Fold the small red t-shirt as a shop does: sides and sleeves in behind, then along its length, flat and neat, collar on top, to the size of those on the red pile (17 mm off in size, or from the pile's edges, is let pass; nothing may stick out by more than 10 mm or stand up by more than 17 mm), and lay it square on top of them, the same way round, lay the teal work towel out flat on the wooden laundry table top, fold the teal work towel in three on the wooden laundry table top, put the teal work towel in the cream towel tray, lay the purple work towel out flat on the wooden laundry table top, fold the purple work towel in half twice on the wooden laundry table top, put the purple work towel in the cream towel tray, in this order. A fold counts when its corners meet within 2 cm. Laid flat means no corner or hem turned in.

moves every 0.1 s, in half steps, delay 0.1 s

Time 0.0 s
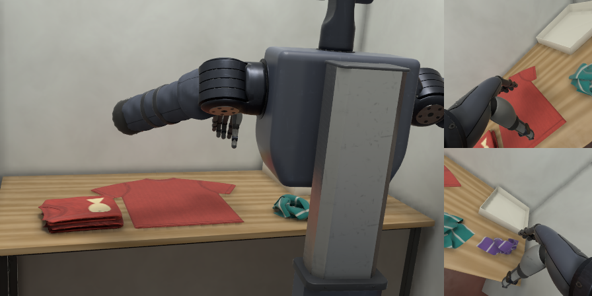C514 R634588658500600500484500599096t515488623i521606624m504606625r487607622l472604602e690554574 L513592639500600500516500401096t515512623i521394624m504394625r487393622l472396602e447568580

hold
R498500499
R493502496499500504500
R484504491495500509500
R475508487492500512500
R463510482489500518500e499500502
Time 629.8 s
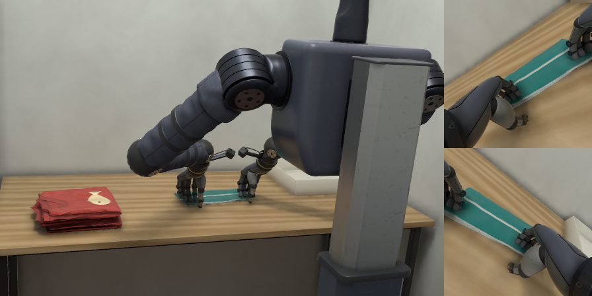C514 R531649676491599494461502592044t515517625i521576625m504577625r487577622l472579609e618593621 L490649657510599503539499408044t515483625i521424625m504424625r487423622l472421609e460588560

R505500489 L505500489
R509500484 L506500485
R511500476500502500500m500499500 L510500480
R512500472 L511500474498502499500
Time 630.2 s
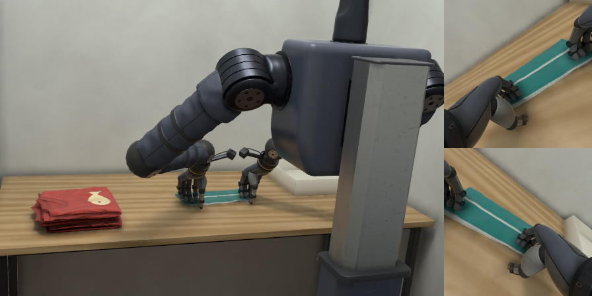C514 R532649674491599494461502592045t515517625i521576625m504577625r487577622l472579609e620594620 L491649655510599503539499408044t515483625i521424625m504424625r487423622l472421609e460589559

R513500466500502500500 L513500468e488496482
R516500463 L513500466500502500500e487496480
R517500461 L516500465
R516500463500502500500e527508491 L516500465500502500500
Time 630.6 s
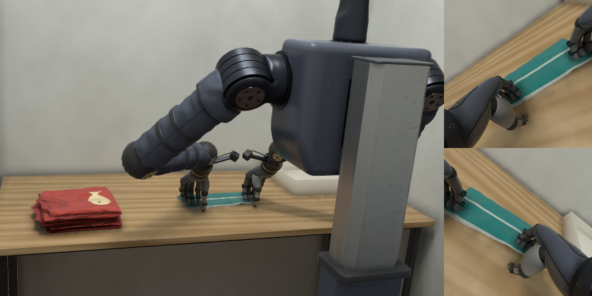C514 R536649666491599495462502593044t515517625i521576625m504576625r487577622l472579609e626597616 L494649648510599503538499407044t515483625i521424625m504424625r487423622l472421609e457589554

R517500461 L515500467
R518500463500502500500m500501500 L516500465
R517500461 L516500465498502499500
R516500463 L516500465
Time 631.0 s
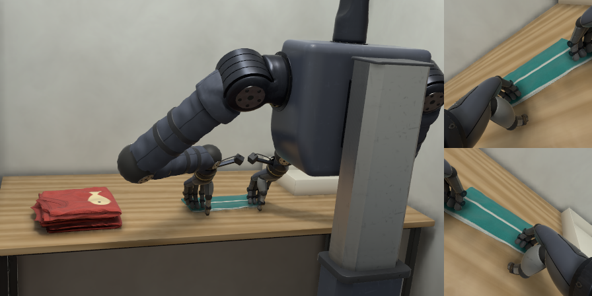C514 R539649658491599495464501593044t515517625i521576625m504576625r487577622l472579609e631599613 L497649641510599503537499407044t515483625i521424625m504424625r487423622l472421609e456590549

R517500461500502500500 L515500467500502500500
R518502463 L515500467
R517502461 L516500465500502500500
R516500463500502500500 L518500465500504500500
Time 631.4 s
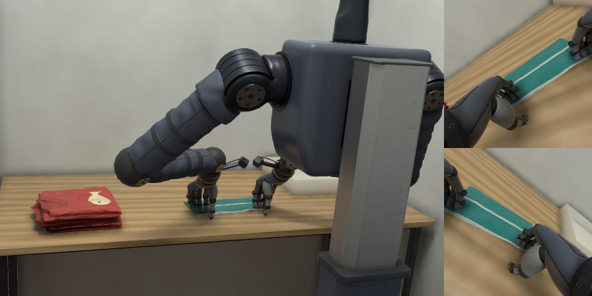C514 R543649650491599495465501594045t515517625i521576625m504577625r487577622l472579609e636601609 L501649633510599502536498407044t515483625i521424625m504424625r487423622l472421609e455590544

R518500463 L517500467
R518500463500502500500e520502487 L517500467e494498484
R519500462500502500500 L516502465500502500500
R518500463 L516502465
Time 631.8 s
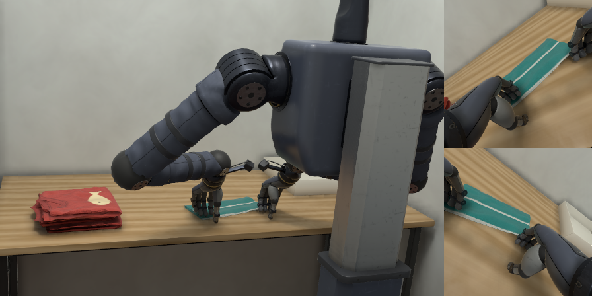C514 R547649642490599496466501594045t515517625i521576625m504577625r487577622l472579609e641602605 L504649626510599502534499406044t515483625i521424625m504424625r487423622l472421609e454590540

R519500462500502500500 L518500465502502501500
R519500462 L520500466
R518502463500502500500 L517500467500502500500m501500500
R518502465 L517500469
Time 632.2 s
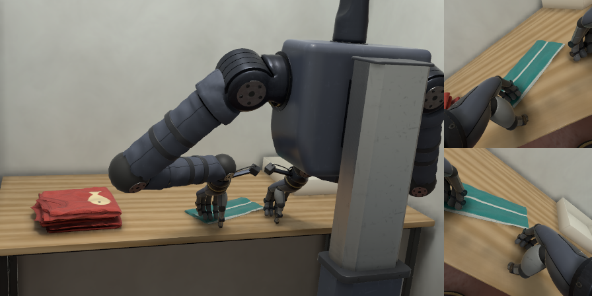C514 R550649634490599496467500594045t515517625i521576625m504577625r487577622l472579609e644603602 L508649619510599503533500406044t515483625i521424625m504424625r487423622l472421609e454591537

R517500467500502500500 L516500471500502500500
R515500469 L514502473
R513500476e512498493 L513500476500502500500
R509500482e509498496 L509500482
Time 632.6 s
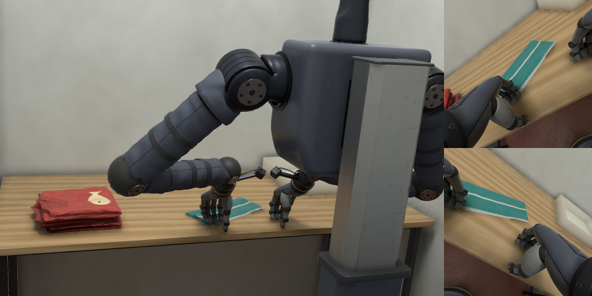C514 R554649626490599496469500595045t515517625i521576625m504577625r487577622l472579609e649603597 L511649612510599503532500405044t515483625i521424625m505424625r487423622l472421609e454592532

R507500489e505500495 L507500489
R504500493500502500500e503500497 L504502495
R501500496
hold
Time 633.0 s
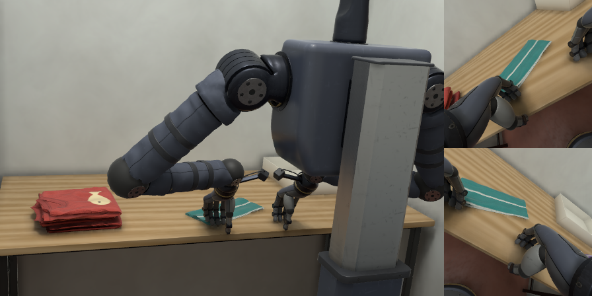C514 R556649624490599497469500595045t515517625i521576625m504577625r487577622l472579609e649603597 L512649610510599503531500405044t515483625i521424625m505424625r487423622l472421609e455592531

hold
hold
R500496500500498500500 L500496500
R502490501 L500492500500498500500
R501484502498496499500 L500486500498496499500
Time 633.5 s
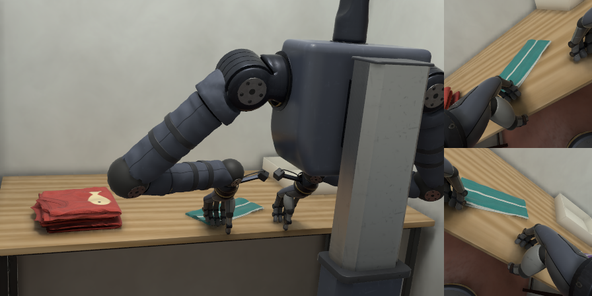C514 R556648624490599496469500595045t515517625i521576625m504577625r487577622l472579609e650603597 L512649610510599503531500405044t515483625i521424625m505424625r487423622l472421609e455592531

R498482506497492497500 L502482501498494499500
R496482514499488498500 L501482502498492499500e501500513
R494484521498488499500 L499484504498488499500
R490486528498486499500 L496486507498486499500
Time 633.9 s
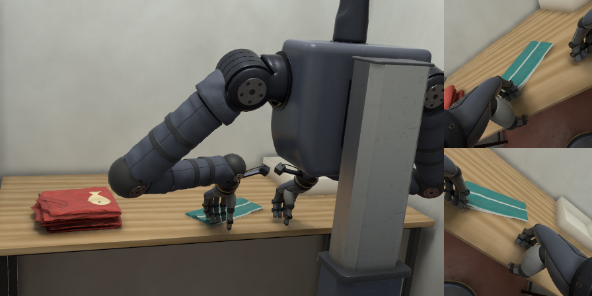C514 R555645626492599495463502593045t515517625i521576625m504577625r487577622l472579609e650601601 L512645610510599502536499407044t515483625i521424625m505424625r487423622l472421609e455592533

R487488534500486500500 L495488509498486499500
R485490541500486500500 L494490513498486499500
R484492543498486499500 L492492514498484499500
R482494543498484499500 L494494515500484500500
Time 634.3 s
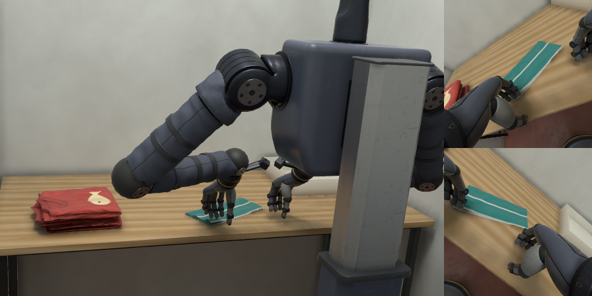C514 R552642634493599493453503588045t515517625i521576625m504577625r487577622l472579609e648598607 L511643613510599502546497411044t515483625i521424625m505424625r487423622l472421609e457594536

R482496543500486500500 L494496515500486500500
R481498540500486500500 L491498516498486499500
R479500540500486500500e483482531 L493500517498484499500
R475504539498488499500 L493504517500484500500
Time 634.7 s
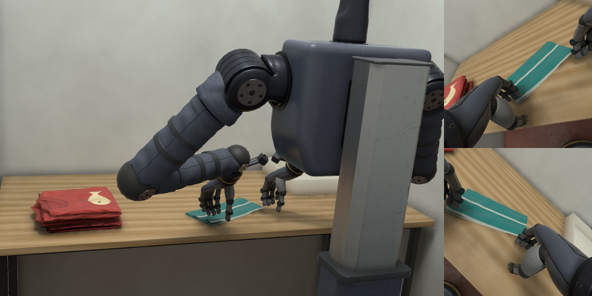C514 R549642642494599491445504583045t515517625i521576625m504577625r487577622l472579609e646596612 L510642616511599503555496416044t515483625i521424625m505424625r487423622l472421609e459596538

R473506540498488499500 L493506519500486500500
R472506536500486500500 L493510517498486499500
R475508531500488500500 L494512513498486499500
R482512520500490500500 L498514508500490500500
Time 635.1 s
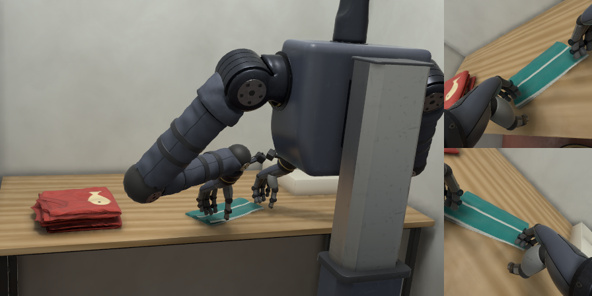C514 R542643651496599490436505577045t515517625i521576625m504577625r487577622l472579609e638592618 L508644620511599503565495424044t515483625i521424625m505424625r487423622l472421609e463599541

R491514510500492500500 L499518502500494500500
R497520503500494500500 L500520500
R500524500 L500520500
R501522498 L500516500
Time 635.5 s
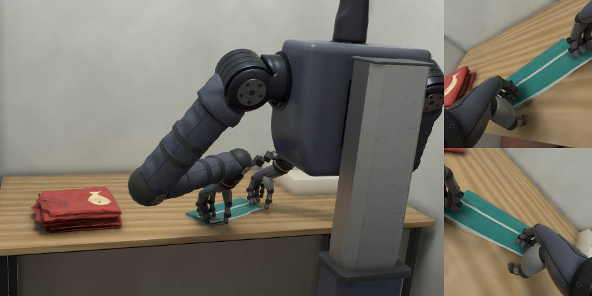C514 R541647653496599489432506573045t515517625i521576625m504577625r487577622l472579609e637593619 L508647621511599503568495427044t515483625i521424625m505424625r487423622l472421609e465600541

R501512498 L500510500e498498501
R500506500 Lm499499500e496496501
L501504498
Rm500500501
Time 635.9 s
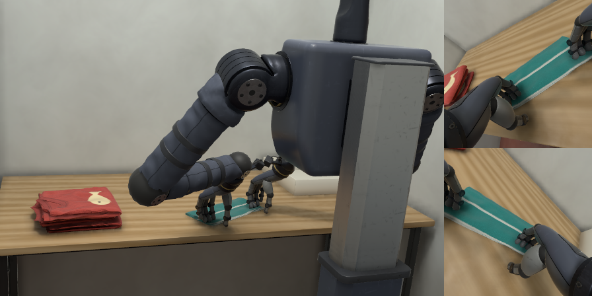C514 R541649653496599490432505573044t515517625i521576625m504576625r487577622l472579609e637593618 L508649621511599503568495427044t515483625i521424625m504424625r487423622l472421609e465599541

Lm500499501
hold
R503504497
R504504495498502499500 L501504498
R506504491498506499500 L502504494499504498500
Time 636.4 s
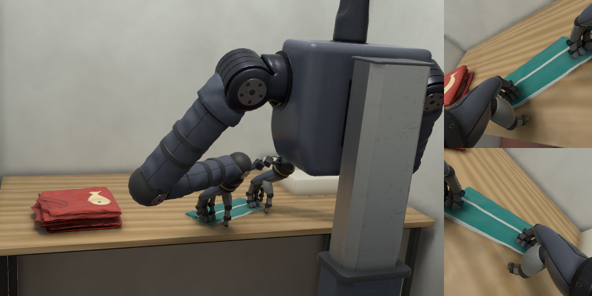C514 R541649653496599490432505573044t515517625i521576625m504576625r487577622l472579609e637593618 L508649621510599504568496427044t515483625i521424625m504424625r487423622l472421609e465599541

R510504486498506499500 L502504492499506498500m500498501
R514504479498508499500 L501504490500508500500
R515504477499510498500 L501504488498510499500m499499501
R515506475499512498500 L501504488498512499500
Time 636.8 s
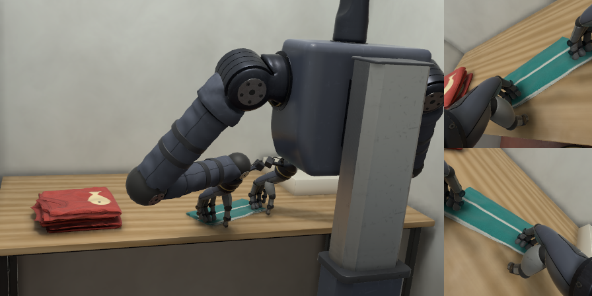C514 R542649650495599490436505577045t515517625i521576625m504577625r487577622l472579609e639594616 L508649619511599503564496424045t515483625i521424625m504423625r487423622l472421609e464599540

R518506474500512500500 L503504488498512499500m499500501
R518504474500512500500 L504506486498510499500m500501501
R518504474498512499500 L504506486499510498500
R516506473498512499500e512506487 L502506486499512498500
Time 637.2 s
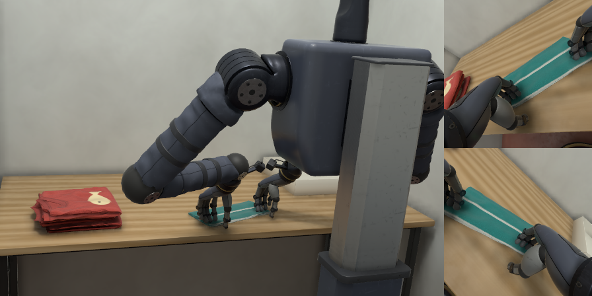C514 R546649644494599491443504582045t515517625i521576625m504577625r487577622l472579609e642597611 L509649617511599502557496418045t515483625i521424625m504422626r487423622l472421609e461597537

R514504473499512498500 L502506486498512499500
R514504473499510498500 L504506486498512499500m500501501
R514504471498510499500 L503506488498512499500
R516504473498512499500m501499501 L503506488499512498500m500502500
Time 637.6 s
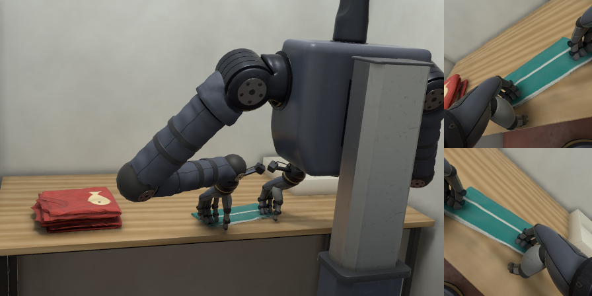C514 R548649638493599491450504586045t515517625i521576625m504577625r487577622l472579609e644599608 L509649615511599502550496413045t515483625i521424625m504423626r487423622l472421609e458595535

R514504473498512499500 L502506486499512498500
R512506472499512498500m500499500 L502506486498512499500
R512506470499512498500 L503504488498512499500
R512506470498512499500 L503504488496510499500
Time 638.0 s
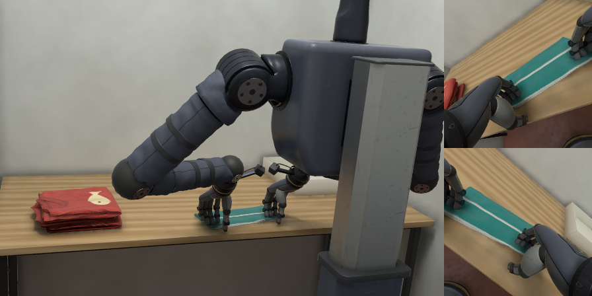C514 R551649632493599492458504590044t515517625i521576625m504576625r487577622l472579609e646601603 L509649613511599501542496409044t515483625i521424625m504424625r487423622l472421609e456593534

R512504472498512499500m500499500 L501504488498510499500
R512504472498512499500 L501504488498512499500
R509504474498510499500 L503504490498512499500
R508504477498510499500 L502504492499510498500
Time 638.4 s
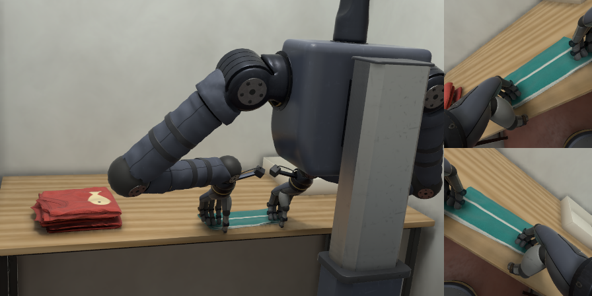C514 R553649627491599492465504594044t515517625i521576625m504576625r487577622l472579609e647603599 L510649611511599499535496406044t515483625i521424625m504424625r487423622l472421609e454591532

R507504481499508498500m499499501 L502504492499506498500
R506504485 L502504492498504499500m500500501
R503504490498502499500 L502504494498504499500
hold
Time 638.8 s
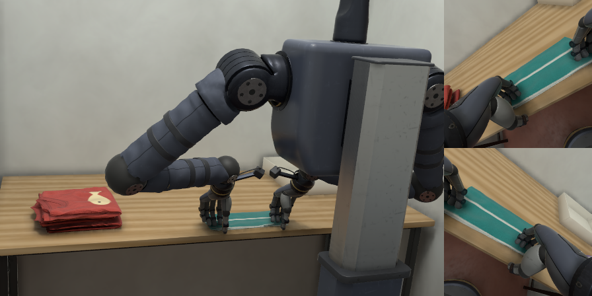C514 R554649624492599493468504595044t515517625i521576625m504576625r487577622l472579609e647604597 L510649610511599499531496405044t515483625i521424625m504424625r487423622l472421609e453591532

hold
Lm500499500
hold
hold
Rm501500500
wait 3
Rm500501501
hold
Rm499501501
hold
R502506494504502501500 L502506494504500501500
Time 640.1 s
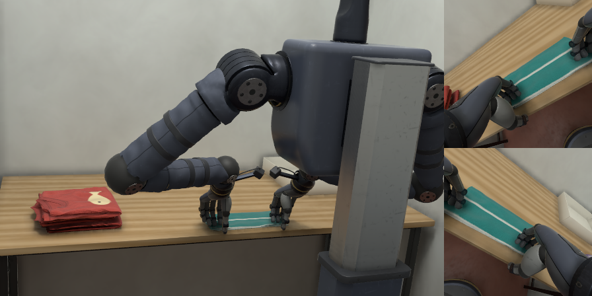C514 R554649624492599492469505595044t515517625i521576625m504576625r487577622l472579609e647604597 L510649610511599499531495405044t515483625i521424625m504424625r487423622l472421609e453590531

R505508489510502503500e510500492 L503508488510500503500e499500487
R506508485512500503500e514500487 L504508485513500506500
R506510485515500504500e516502479 L505510483515500506500
R507510483517500507500e518504474 L505510483517500505500m500501501
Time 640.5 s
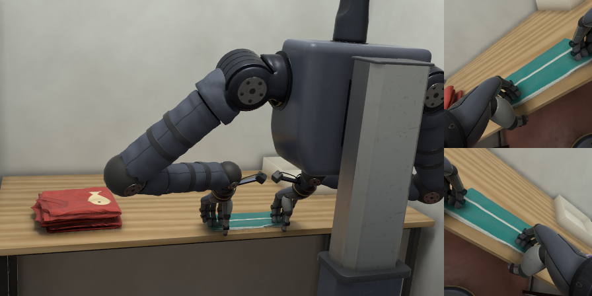C514 R554650622489599502469494595045t515517625i521576625m504578626r487577622l472579609e649605594 L511650608508599509531506405045t515483625i521424625m504422625r487423622l472421609e453591528

R507512483519500507500e518506472 L505510483519500505500
R507512483523500508500m500498500e516506471 L507512483521500506500
R507514483525500507500 L507514483523500508500m500503500
R506514485525500509500m501497500 L505514483525500509500
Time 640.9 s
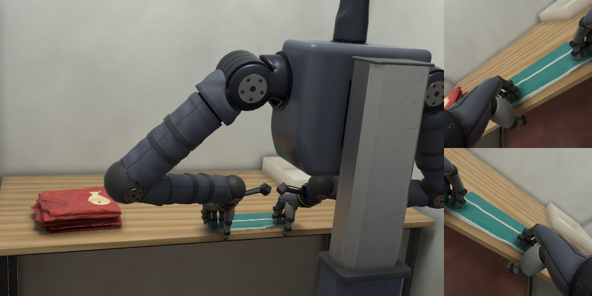C514 R555651620483597519470476592046t515517625i521576625m504579626r487577622l472579609e652606588 L511651605502597525530523407045t515483625i521424625m504421626r487423622l472421609e455593521

R506512485525500509500m501496499 L505514483527500507500m500504500
R506512485525500509500 L506514485527500507500
R504512485525500509500m500495499 L506514485525500509500m500505499
R506512487526502509500 L504514485525500509500
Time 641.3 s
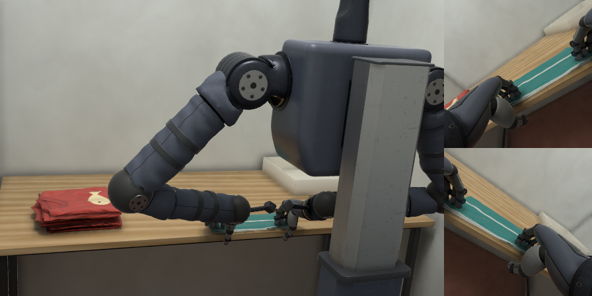C514 R556652618478591535471460587045t515517625i521576625m505578625r487577622l472579609e654607583 L512652604497591542528541413045t515483625i521424625m504422626r487423622l472421609e458594515

R505512489526500509500 L504514486525500507500m500505499
R503512488526500509500e495504486 L506512487525500507500m500505499
R503512488526500509500m500496500e492504490 L506512487526500509500
R503512488525500509500e491506489 L503512488525500509500m500505499
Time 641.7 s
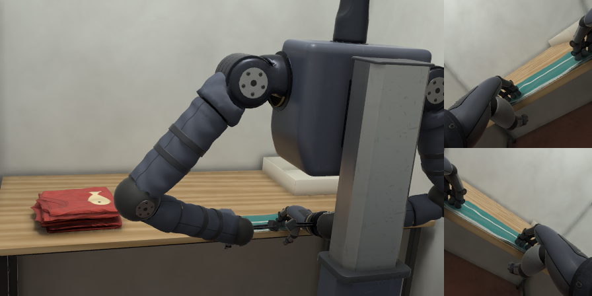C514 R556654616471579554476439576044t515517625i521576625m504577625r487577622l472579609e654608578 L513654601491579561524561424044t515483625i521424625m504423625r487423622l472421609e463597510

R503510488523500506500 L503512488523500506500
R505510489519500505500m499496499 L503510488519500505500
R505508489517500507500 L505510489517500505500
R503508488515500506500 L505508489515500504500
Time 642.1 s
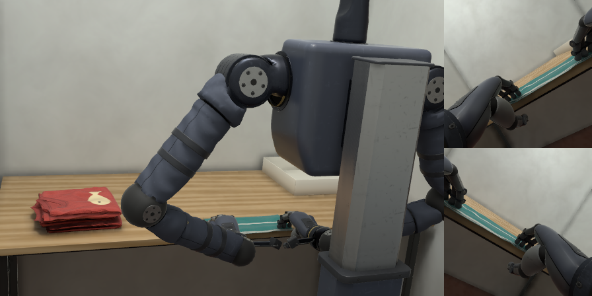C514 R557655614468570565478428566045t515517625i521576625m504577626r487577622l472579609e652609576 L513655600488569571522572434044t515483625i521424625m504424625r487423622l472421609e466599510

R503506490512500503500 L505506489512500503500
R502504492506500502500 L504504493
R501502496
Rm501496499
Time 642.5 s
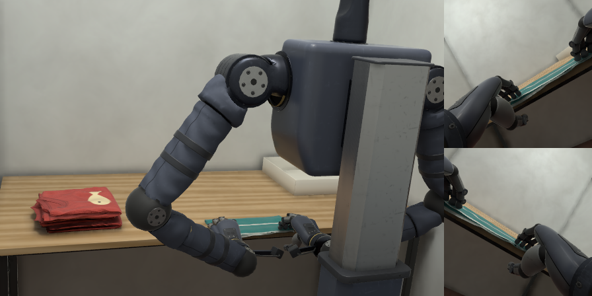C514 R557656612467564569480423561044t515517625i521576625m504576625r487577622l472579609e651610575 L514656598486564576520577439044t515483625i521424625m504424625r487423622l472421609e469601510

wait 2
Lm500504499
R501502498m500497499 L501504496
R501502496 L500504494
R501500496 L499500496
R502496499m500497500 L501496498
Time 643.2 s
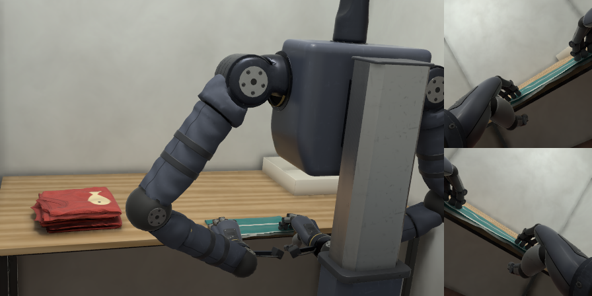C514 R558656612467564569480423561044t515517625i521576625m504576625r487577622l472579609e651610575 L514656598486564576520577439044t515483625i521424625m504423625r487423622l472421609e468601509

R501492502m500498500 L499494502
R498490506 L498492506
R494494513m500502501 L496494514m500501500
R492500521 L493498519m500498501
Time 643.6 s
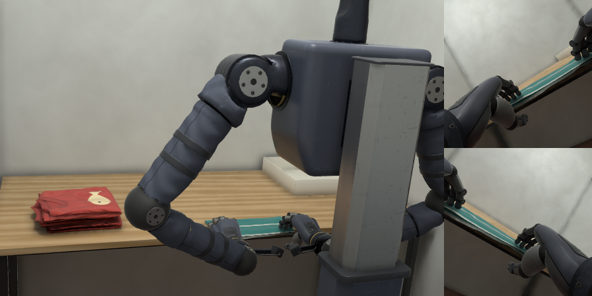C514 R558654612467564569480424561043t515517625i521576625m504574625r487577622l472579609e651609575 L514655598486564575520576439042t515483625i521424625m504427624r487423622l472421609e468600509

R491502525m500502500 L491500525m500497501e495502517
R493500525 L491500525m500497501e495502519
R494496521m500501500 L494498521m500498500
R496494515 L496496515
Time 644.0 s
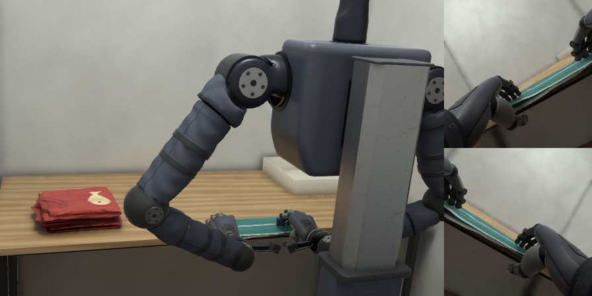C514 R556654617467564569480423561044t515517625i521576625m504576625r487577622l472579609e650610577 L512654603486564576520576439044t515483625i521424625m504425625r487423622l472421609e467601512

R496490507 L498490508
R499486504 L499486504
R499484502 L499482502
R500482500 L500482500
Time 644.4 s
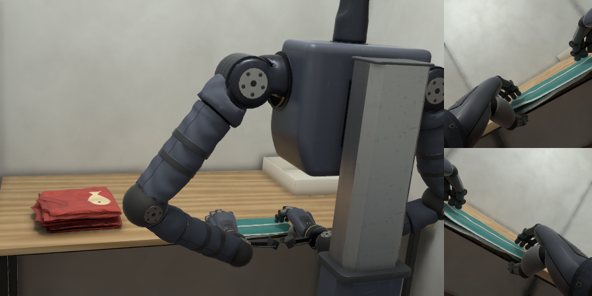C514 R555652619467564569480424561044t515517625i521576625m504576625r487577622l472579609e651609578 L512652605487564576520576439044t515483625i521424625m504424625r487423622l472421609e466600513

R500486500 L500486500
R500490500 L500490500
hold
hold
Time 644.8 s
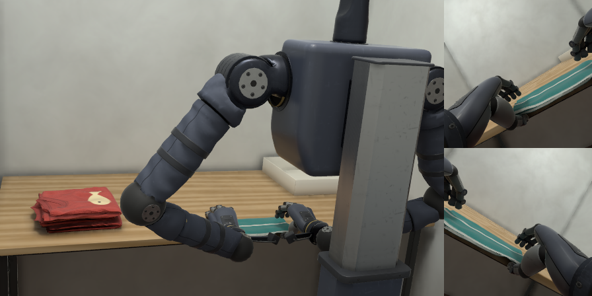C514 R555649619467564569480424561044t515517625i521576625m504576625r487577622l472579609e652609578 L512649605486564575520576439044t515483625i521424625m504424625r487423622l472421609e465599512

hold
R502500499t500506500i500495500m500495500r500495500l500496500 L501500498t500494500i500505500m500505500r500505500l500505500
R501502496 L501502496
R501504496i500495500m500495500r500495500l500496500 L501504496m500505500r500505500l500505500
R501504496t500505500i500495500m500495500r500495500l500495500 L501504496t500495500i500504500m500505500r500505500l500505500
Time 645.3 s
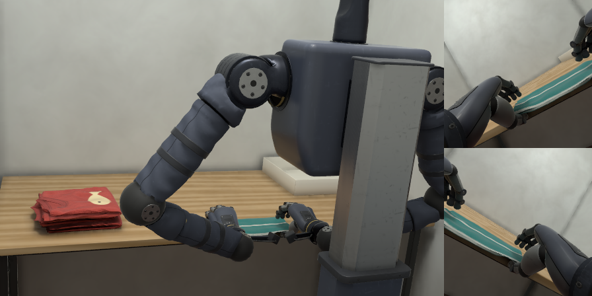C514 R555649619467564569480423561035t515522625i521572625m504572625r487573622l472575609e652609578 L512649605486564575520576439035t515478625i521428625m504428625r487428622l472426609e465599512

R501502496t500505500i500495500m500495500r500495500l500495500 L501502496t500495500i500504500m500505500r500505500l500505500
R501502496t500505500i500495500m500495500r500495500l500495500 L502502494t500495500i500504500m500505500r500505500l500505500
R502502494t500505500i500495500m500495500r500495500l501495500 L502502494t500495500i500504500m500505500r500505500l500505500
R502504494t500505500i500495500m500495500r500495500l501495500 L501504496t500495500i500504500m500505500r500505500l500505500
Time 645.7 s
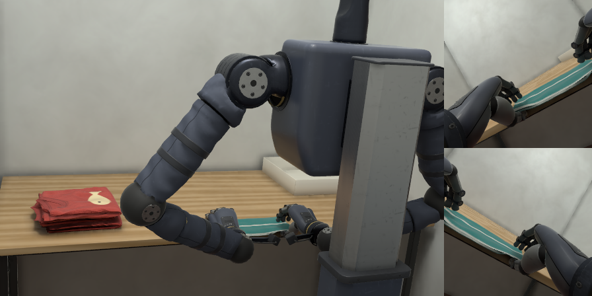C514 R556650618467564569480423561024t515527625i521566625m504566625r487567622l472570609e652609577 L512650604486564576520576439025t515473625i521433625m504434625r487434622l472432609e465599512

R501504496t500505500i500495500m500495500r500495500l500494500 L501504496t500495500i500504500m500505500r500505500l500505500
R501502496t500506500i500495500m500495500r500495500l500495500 Lt500495500i500504500m500505500r500505500l500505500
R501502496t500506500i500495500m500495500r500495500l500495500 L501502496t500495500i500504500m500505500r500505500l500505500
R501504496t500506500i500495500m500495500r500495500l500494500 L501504496t500495500i500504500m500505500r500505500l500505500
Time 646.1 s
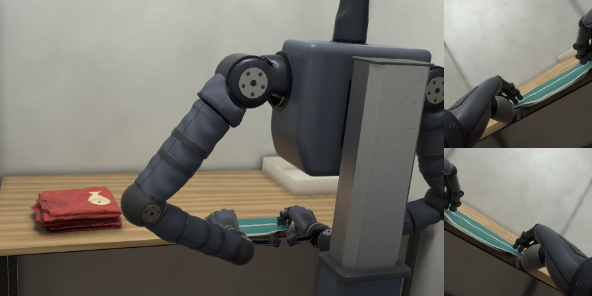C514 R556651617467564569480424561013t515532625i521561626m504561626r487561622l472563609e652609577 L512651603486564576520576439014t515467625i521437625m504440625r487439622l472437609e466600511

R501504496t500506500i500494500m500494500r500495500l500494500 L501504496t500495500i500505500m500505500r500506500l500506500
R501502496t500506500i500494500m500494500r500495500l500494500 L501502496t500494500i500505500m500505500r500506500l501506500
Rt500506499i500494499m500494499r500495500l500494500 L501502498t500494500i500505500m500506500r500506500l501506500
R501502498t500509499i500493499m500493499r500494500l500494500 L501502498t500493499i500505500m500507499r500506500l500506500
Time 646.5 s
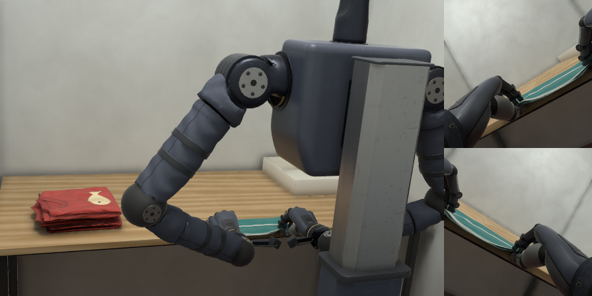C514 R556651616467564569480423561003t515537626i521555626m504555627r487555622l472555610e652609576 L512651602486564576520576439003t515462625i521443626m504444626r487446622l472445609e466600511

Rt500505498i500493498m500497498r500494499l500495500 Lt500492499i500506500m500503499r501506499l500505500
Rt500507498i499496499m500496498r500494499 Lt500496499i500507499m500502498
Rt501514496i499493498m500494498 Li500509498r501503498
Rt501520494i499491497m501493498r501496498 Lt500491497i499506498m500506498r501504498
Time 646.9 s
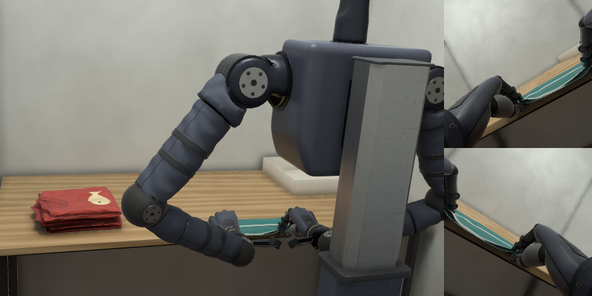C514 R556651616467564569480423561003t515535626i522552626m504554626r487551623l472550610e652609576 L512651602486564576520577439002t515462626i522445627m504444627r487448623l472451610e466600511

R502504501t502523492i499489496m501492497r502495498 Lt501485495i499507497m501507497
Lt501480493i498510496m501508497
Rr501496498 Lt502480493
hold
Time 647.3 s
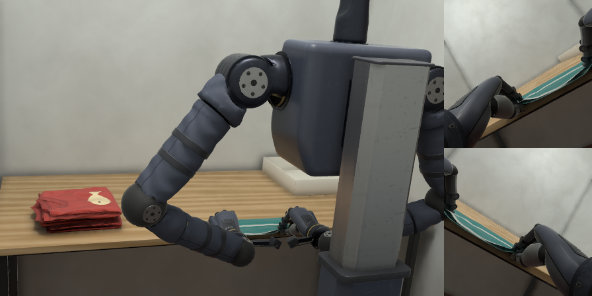C514 R556651616466563570480423561001t515537626i522552626m504554627r487551622l472549610e652609576 L512651602486564576520577439000t515461626i521445627m504446627r487448623l472451609e466600511

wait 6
R500502500 L500502500
R500496500 L500496500498500499500
R502486501496500499500 L499486502496500499500
R501476502494500498500e510492509 L499476502496500499500
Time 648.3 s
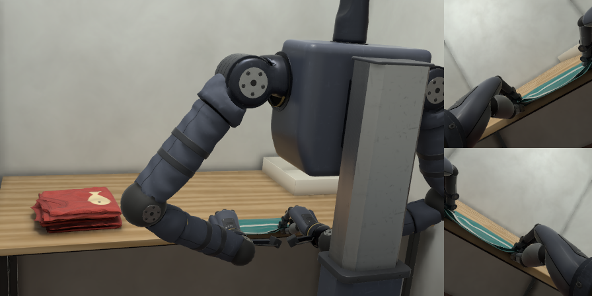C514 R556649616467565569479424561000t515538626i522552626m504553627r488549622l472549610e653609577 L512649602486565575520576438000t515461625i521445627m504446626r488451622l472451609e465599511

R498466508494500498500 L498464506496500499500r500502499
R497458512494500498500 L497458512494500498500
R495456517492500498500 L493456519493500496500
R492454523492500498500 L491454525493500496500
